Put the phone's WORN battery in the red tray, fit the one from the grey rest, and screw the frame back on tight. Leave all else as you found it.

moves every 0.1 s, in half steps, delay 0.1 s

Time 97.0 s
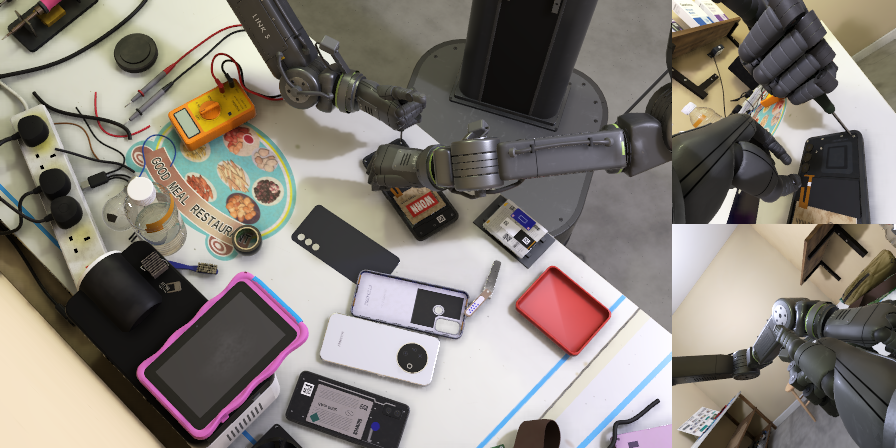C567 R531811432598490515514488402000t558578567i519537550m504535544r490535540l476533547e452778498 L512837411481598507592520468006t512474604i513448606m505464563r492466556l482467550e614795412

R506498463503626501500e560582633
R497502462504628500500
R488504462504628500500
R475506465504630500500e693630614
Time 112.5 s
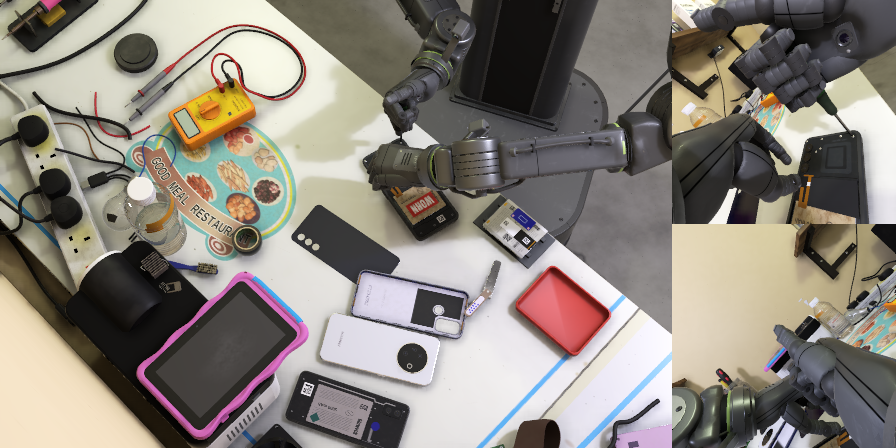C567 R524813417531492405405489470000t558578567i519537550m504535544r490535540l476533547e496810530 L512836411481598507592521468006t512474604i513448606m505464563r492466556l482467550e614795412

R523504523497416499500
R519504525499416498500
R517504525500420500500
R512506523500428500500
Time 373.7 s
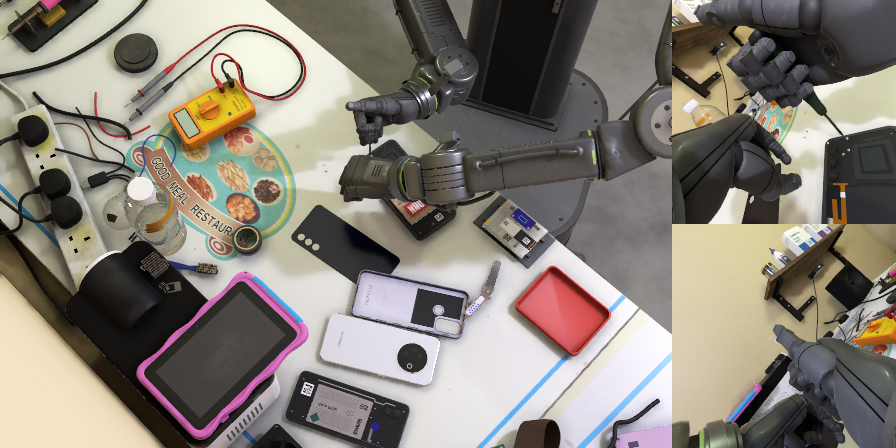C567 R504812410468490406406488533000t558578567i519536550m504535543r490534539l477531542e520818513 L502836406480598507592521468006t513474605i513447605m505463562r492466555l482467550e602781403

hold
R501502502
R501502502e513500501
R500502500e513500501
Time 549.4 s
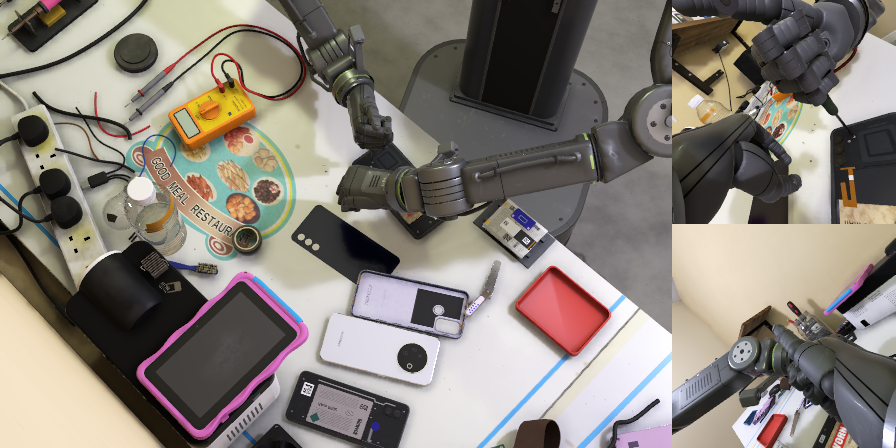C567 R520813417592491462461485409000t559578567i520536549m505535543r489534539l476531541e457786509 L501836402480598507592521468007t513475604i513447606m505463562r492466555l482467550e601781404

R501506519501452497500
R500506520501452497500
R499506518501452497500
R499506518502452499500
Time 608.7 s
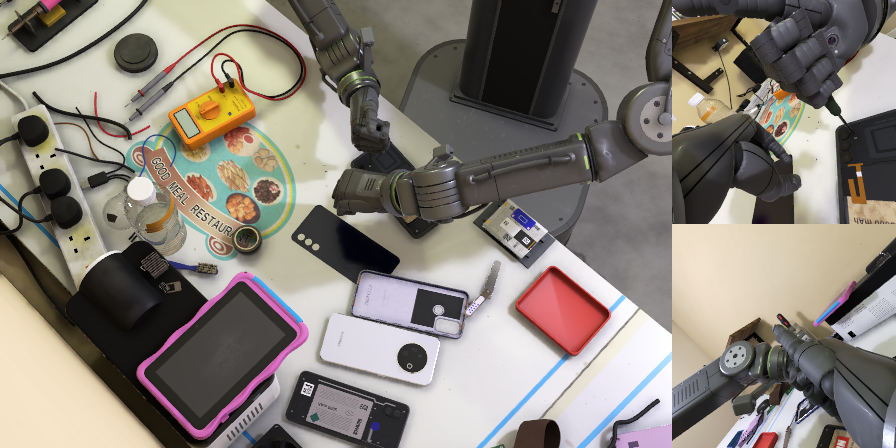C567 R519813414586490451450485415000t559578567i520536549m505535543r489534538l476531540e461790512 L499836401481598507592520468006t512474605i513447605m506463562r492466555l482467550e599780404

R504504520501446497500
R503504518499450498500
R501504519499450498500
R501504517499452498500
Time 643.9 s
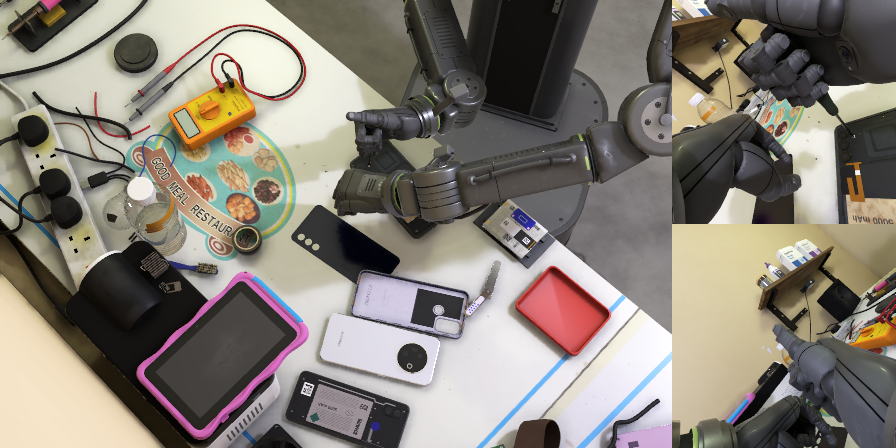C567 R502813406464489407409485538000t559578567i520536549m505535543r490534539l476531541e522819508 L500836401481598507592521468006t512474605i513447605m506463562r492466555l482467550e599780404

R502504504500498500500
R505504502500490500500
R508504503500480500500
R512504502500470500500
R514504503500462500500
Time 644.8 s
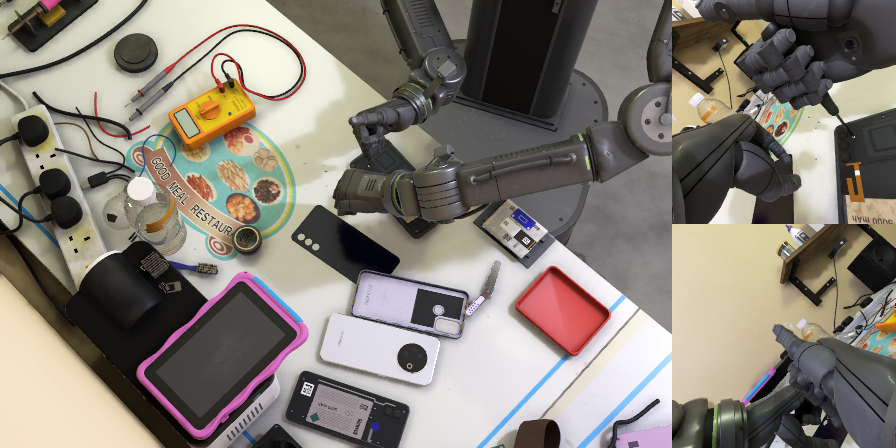C567 R508813406503490401401485499000t559578567i520536549m505535543r490534539l476531541e506816518 L500836401480598507592521468006t512474605i513447605m506463562r492466555l482467550e599780404

R528504514500422500500
R527504517500418500500
R526504520498416501500
R523504523499416498500
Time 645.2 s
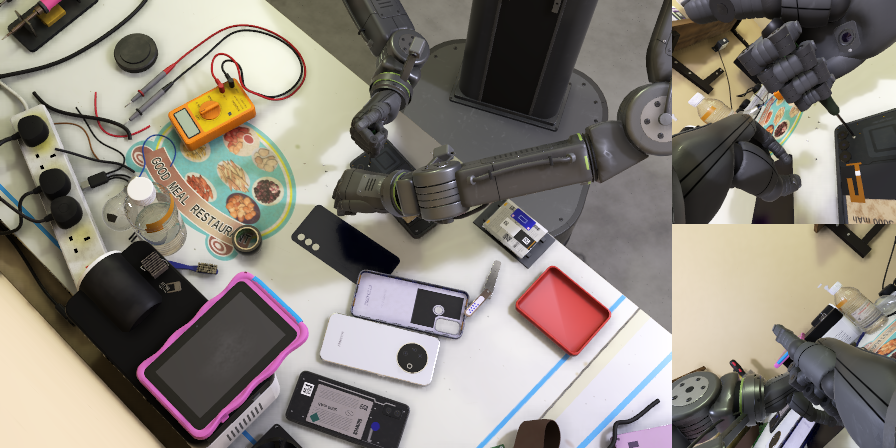C567 R514813408547490413412484454000t559578567i520536549m505535543r490534539l476531541e484807522 L500836401481598507592521468006t512474605i513447605m506463562r492466555l482467550e599780404

R519504525499416498500
R516504523502420499500
R512504523502428499500
R509504522502434499500
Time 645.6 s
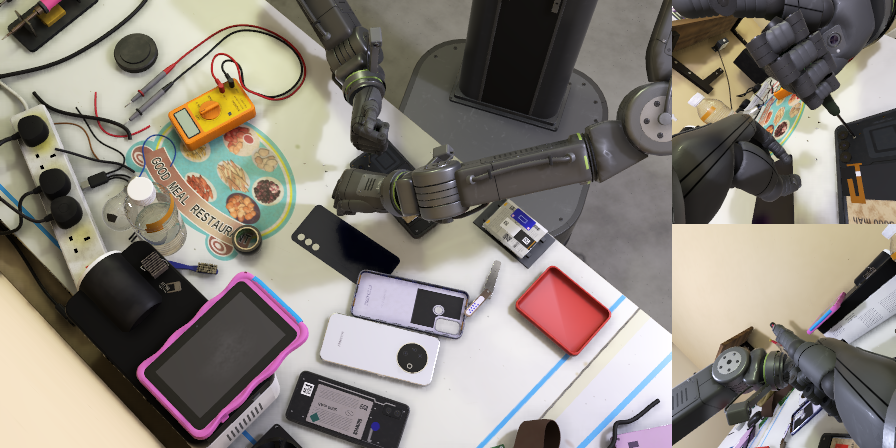C567 R518813413582490443442484420000t559578567i520536549m505535543r490534539l476531541e464793514 L499836401481598507592520468006t512474605i513447605m506463562r492466555l482467550e599780404

R505504522499442498500
R504504520499446498500
R503504518499450498500
R503504518502450499500
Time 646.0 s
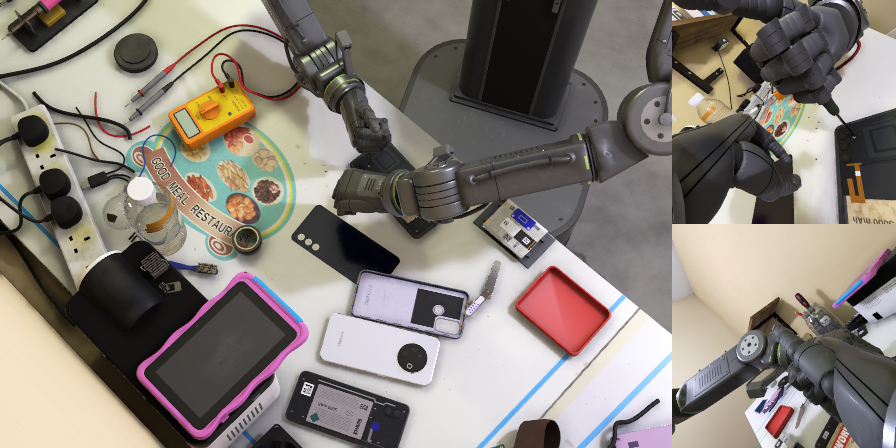C567 R519813417595490471470484406000t559578567i520536549m505535543r490534539l476531540e456784506 L500836401481598507592520468006t512474605i513447605m506463562r492466555l482467550e599780404

R501504517502452499500
R499504518501452497500
R497504519499452498500
R497504519499452498500
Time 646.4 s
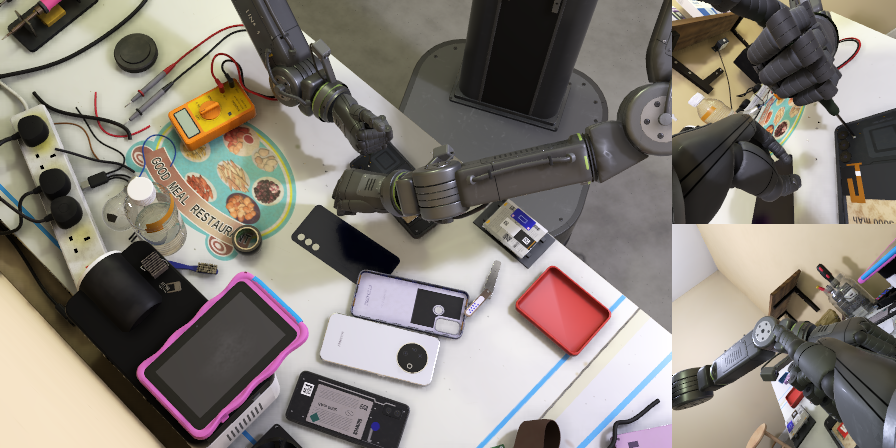C567 R519813420600490498497485401000t559578567i520536549m505535543r490534539l476531540e453780498 L500836401481598507592520468006t512474605i513447605m506463562r492466555l482467550e599780404

R496504517502452499500
R495504515502452499500
R495504515502456499500
R495504513501464497500
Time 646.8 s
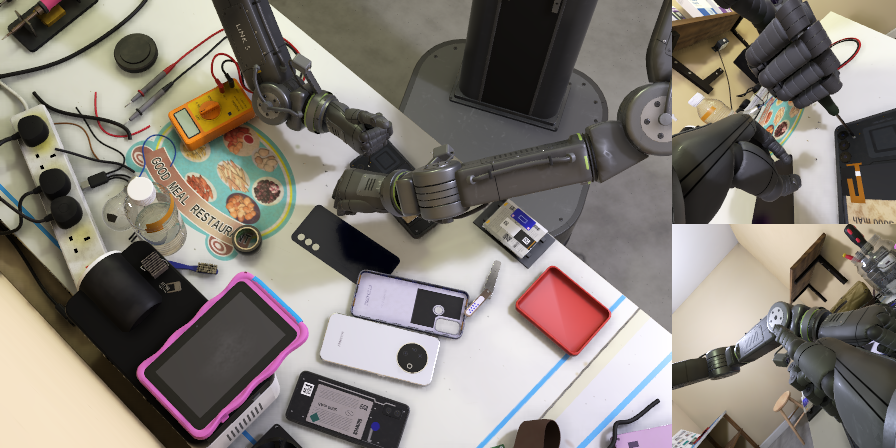C567 R518813424596491525524485404000t559578567i520536549m505535543r490534539l476531541e453778490 L500836401481598507592520468006t512474605i513447605m506463562r492466555l482467550e599780404

R498500510501476497500
R500496504
R503492503
R503490503
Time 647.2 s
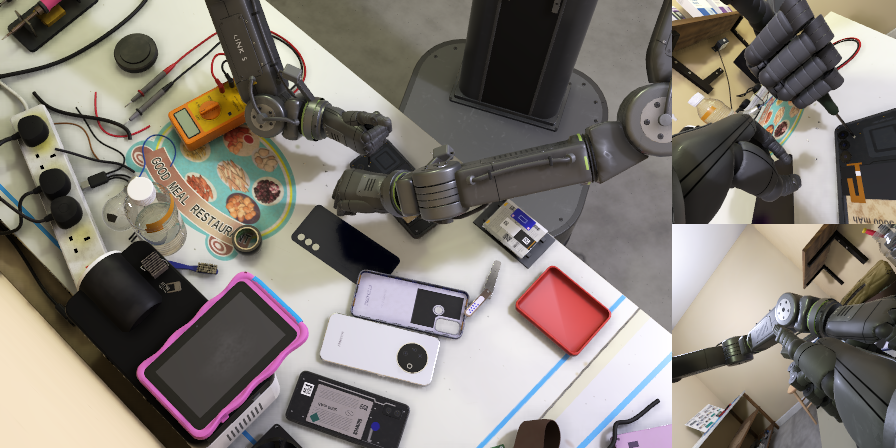C567 R517813425593490535533485407000t559578567i520536549m505535543r490534539l476531541e453778487 L499836401481598507592520468006t512474605i513447605m506463562r492466555l482467550e599780404

R503490503
hold
hold
hold
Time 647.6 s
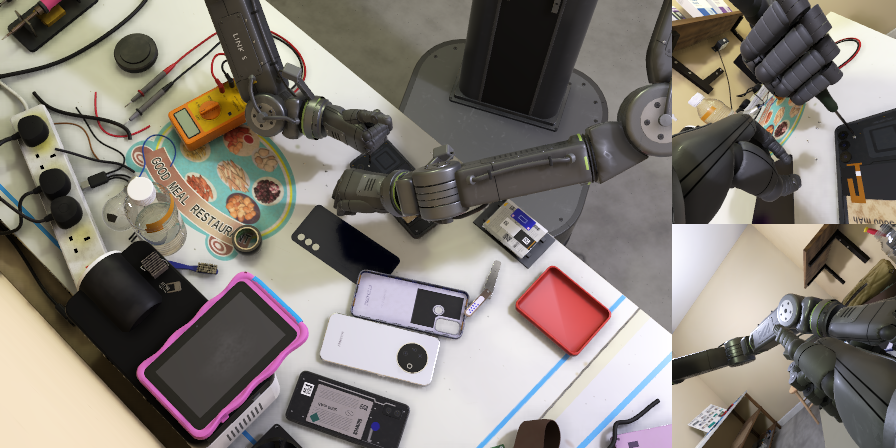C567 R518812425593490535533485407000t559578567i520536549m505535543r490534539l476531541e453777488 L499836401481598507592520468006t512474605i513447605m506463562r492466555l482467550e599780404

R507496486500540500500
R513494473498582501500
R509494466500612500500
R505498465500620500500e528552612
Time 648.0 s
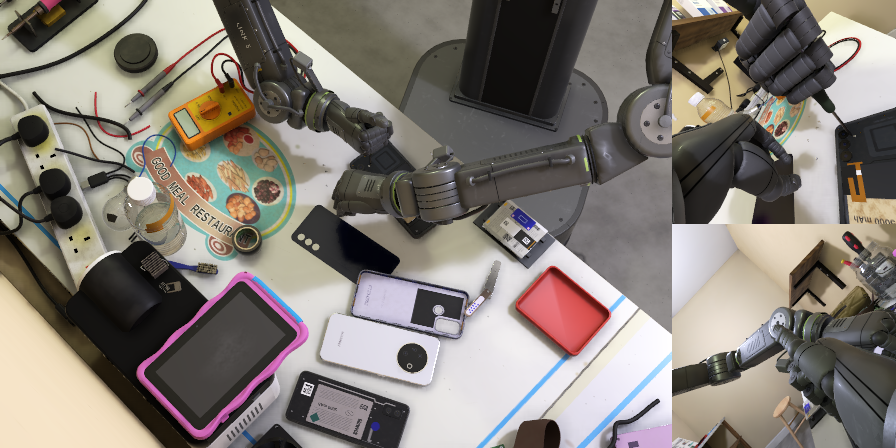C567 R519811420599489499497483401000t559578567i520536549m505535543r490534539l476531541e453779498 L499836401481598507592521468006t512474605i513447605m506463562r492466555l482467550e599780404

R498500464503620501500
R493504464504622500500
R483506466504622498500
R475510471504618498500e671630578
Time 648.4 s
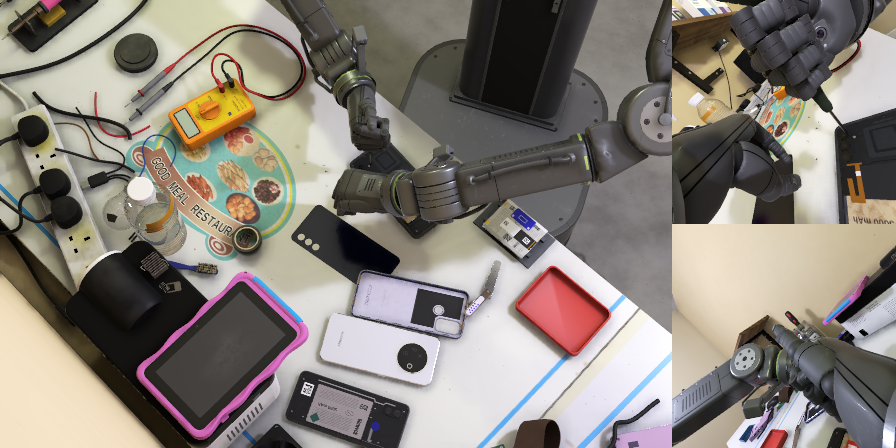C567 R517810411575488435434483427000t559578567i520536549m505535543r490534539l476531541e467796516 L499836401481598507592521468006t512474605i513447605m506463562r492466555l482467550e599780404

R476512484504586500500
R486510493506548500500
R495508498
hold
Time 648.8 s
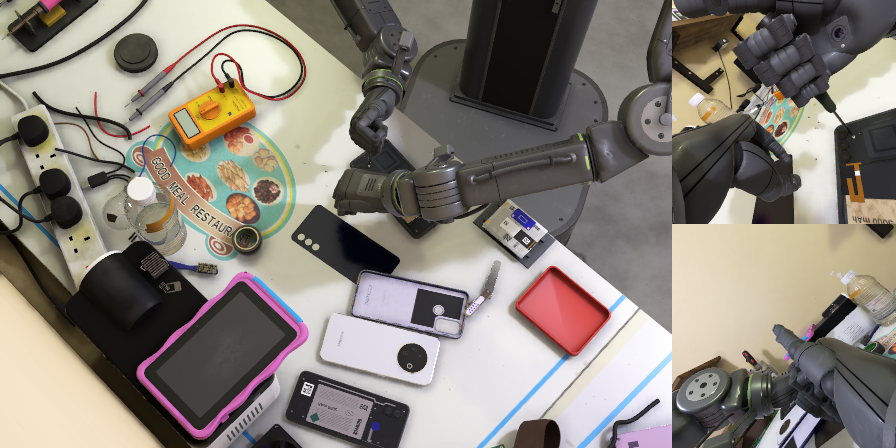C567 R513812408546490412412485456000t559578567i520536549m505535543r490534539l476531541e484807522 L500836401481598507592521468006t512474605i513447605m506463562r492466555l482467550e599780404

R501504502
R503504501
hold
R503500501
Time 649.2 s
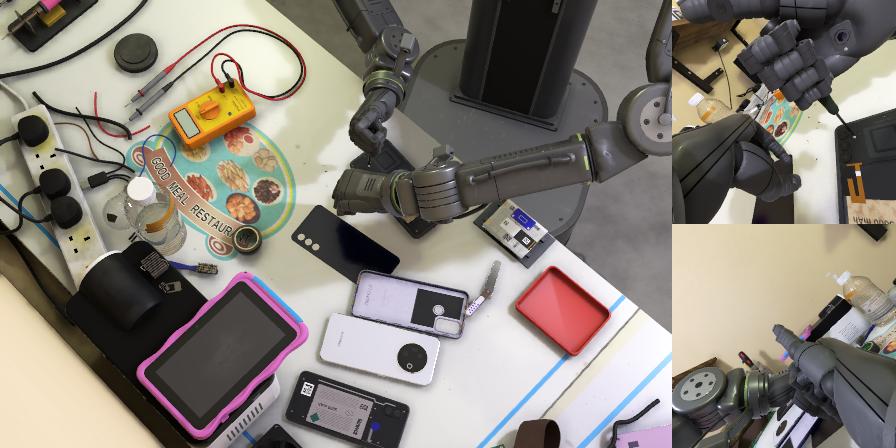C567 R513813408545490411411485456000t559578567i520536549m505535543r490534539l476531541e484808522 L500836401481598507592521468006t512474605i513447605m506463562r492466555l482467550e599780404

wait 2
R501502502
R502504504498498501500
R504504505498492501500
R507502506500482500500
R508502508499470498500
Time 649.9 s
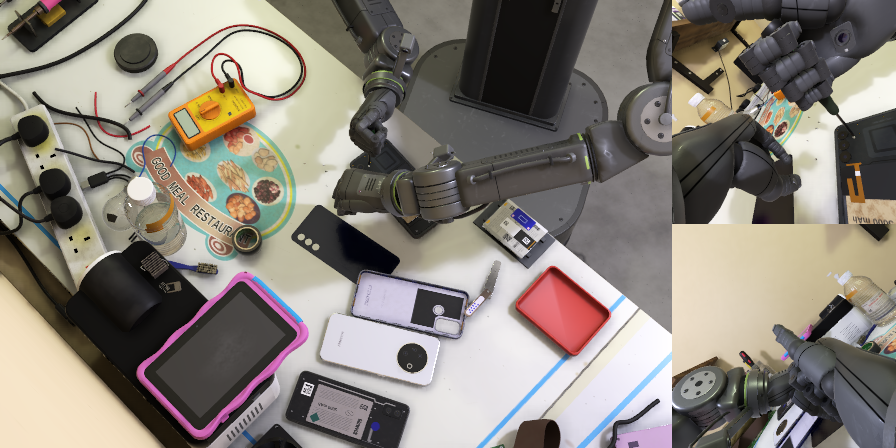C567 R514813408548490413413484454000t559578567i520536549m505535543r490534539l476531541e482806522 L500836401481598507592521468006t512474605i513447605m506463562r492466555l482467550e599780404

R511502511499460498500
R512502514499454498500
R511502517499448498500
R511502517499446498500
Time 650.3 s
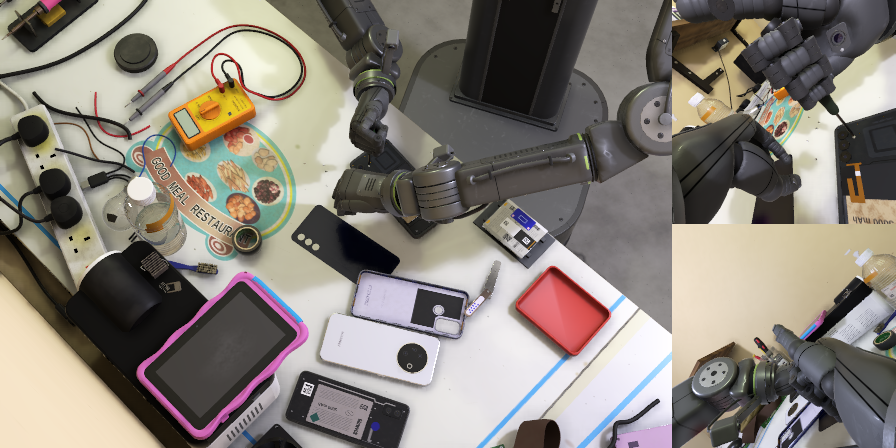C567 R516813410566490426425485435000t559578567i520536549m505535543r490534539l476531541e471799519 L499836401481598507592521468006t512474605i513447605m506463562r492466555l482467550e599780404

R510502518500446500500
R508504518500448500500
R507502517500450500500
R505502517501450497500
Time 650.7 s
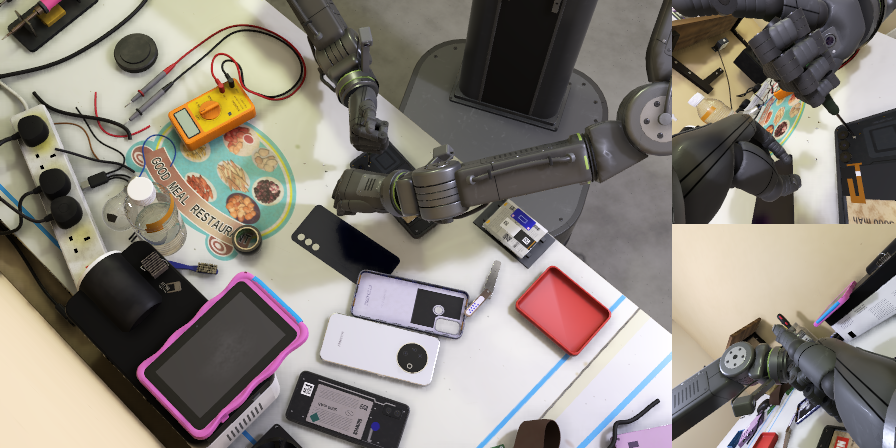C567 R518813414586490449448484416000t559578567i520536549m505535543r490534539l476531541e460789511 L499836401481598507592520468006t512474605i513447605m506463562r492466555l482467550e599780404

R503502518501452497500
R503502518499452498500
R503504518500452500500
R501504517500452500500
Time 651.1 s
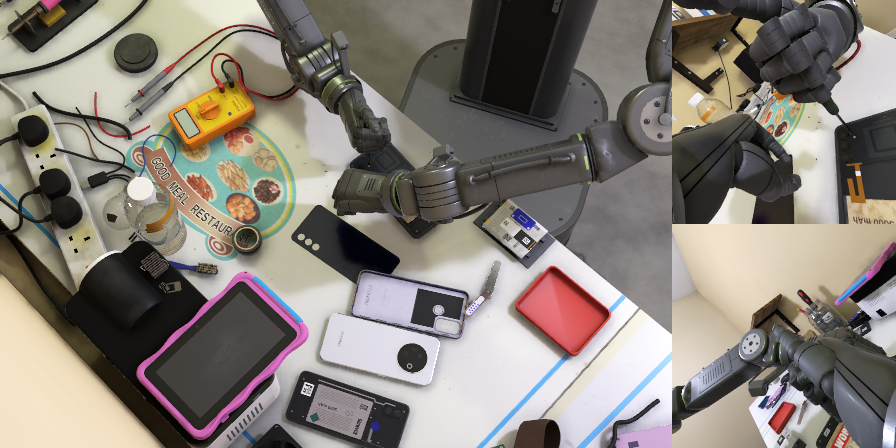C567 R519813417596490475473484405000t559578567i520536549m505535543r490534539l476531541e454783504 L499836401481598507592520468006t512474605i513447605m506463562r492466555l482467550e599780404

R501504517502452499500
R499504518501452497500
R496504517501452497500
R496504517501452497500
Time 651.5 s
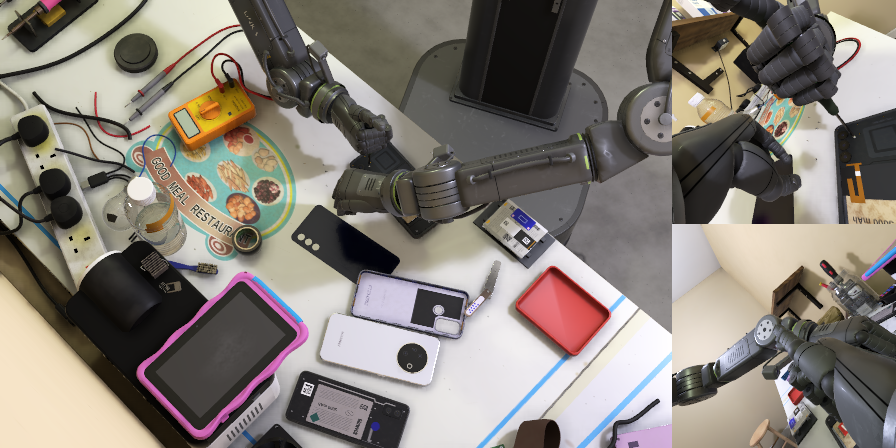C567 R519813421600490502500485401000t559578567i520536549m505535543r490534539l476531541e453779496 L500836401481598507592520468006t512474605i513447605m506463562r492466555l482467550e599780404

R496504517502452499500
R495504515502456499500
R495502513502464499500
R499500507501476497500
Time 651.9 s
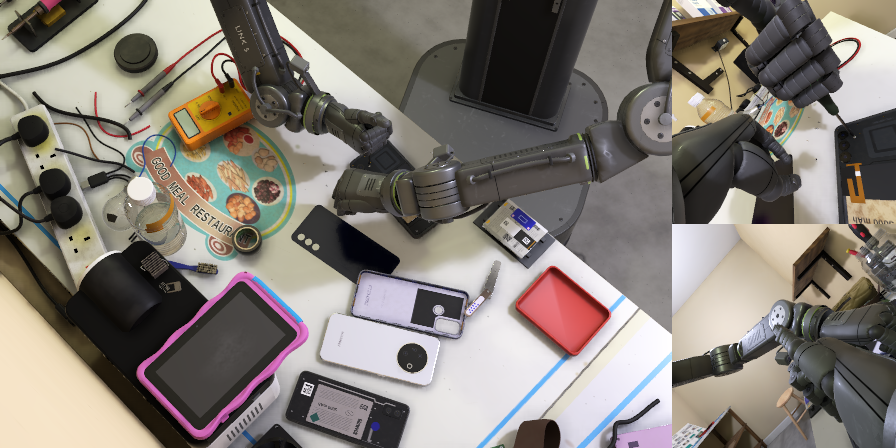C567 R518813424596491528526485405000t559578567i520536549m505535543r490534539l476531541e453778489 L500836401481598507592520468006t512474605i513447605m506463562r492466555l482467550e599780404

R500496504
R502492504
R503488503
hold
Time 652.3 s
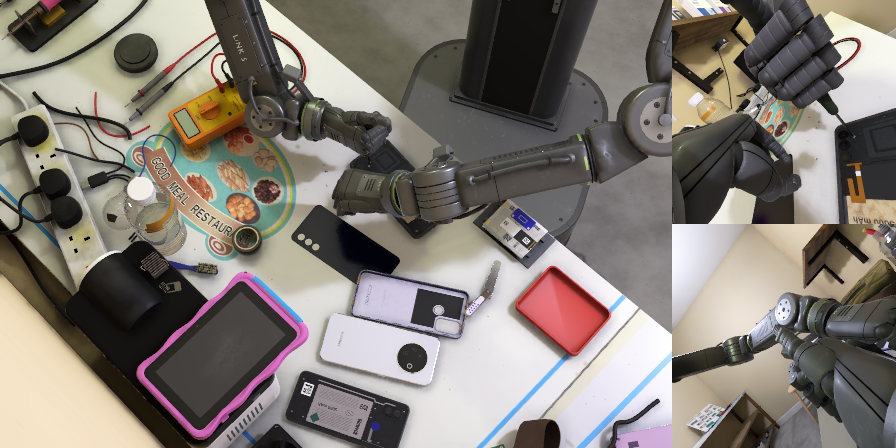C567 R517812425593490535533485407000t559578567i520536549m505535543r490534539l476531541e453777488 L499836401481598507592520468006t512474605i513447605m506463562r492466555l482467550e599780404

hold
hold
hold
hold
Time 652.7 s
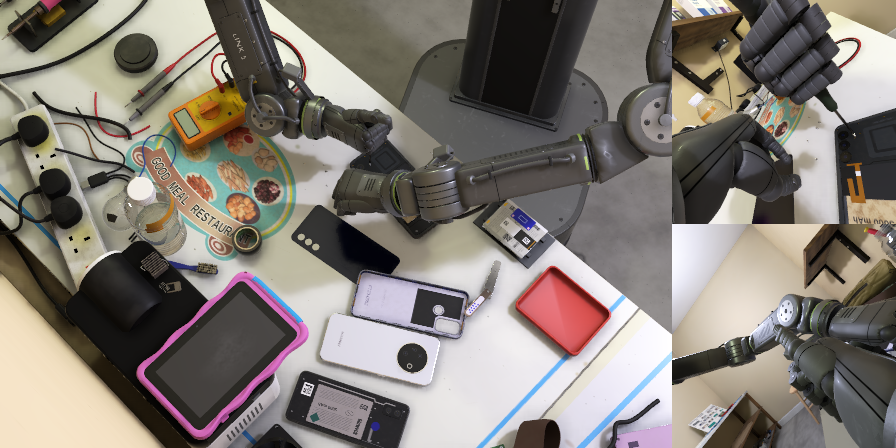C567 R518812425593489535533485407000t559578567i520536549m505535543r490534539l476531541e453777488 L499836401481598507592520468006t512474605i513447605m506463562r492466555l482467550e599780404

hold
R503498501 L500498504503498501500
R503488501 L490498517517488495500
R499480503500502500500 L478500531535476490500
